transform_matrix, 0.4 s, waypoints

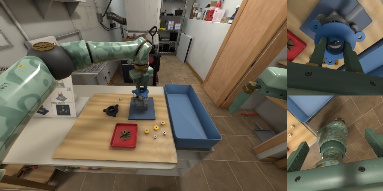R 382 -267 285, 0 0 -100, -32 -95 0, 110. L 597 93 170, 1 1 -100, 65 -76 0, 33. Camera 178 14 493, 75 12 -65, 16 -99 0
right matrix: 0.947 -0.321 -0.004 0.382 -0.321 -0.947 0.004 -0.267 -0.005 -0.002 -1.000 0.285; gripper: 0.110
left matrix: 0.761 0.648 0.009 0.597 0.648 -0.761 0.007 0.093 0.011 0.000 -1.000 0.170; gripper: 0.033

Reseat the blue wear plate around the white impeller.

left matrix: 0.762 0.648 0.009 0.596 0.648 -0.762 0.007 0.093 0.011 0.000 -1.000 0.162; gripper: 0.028
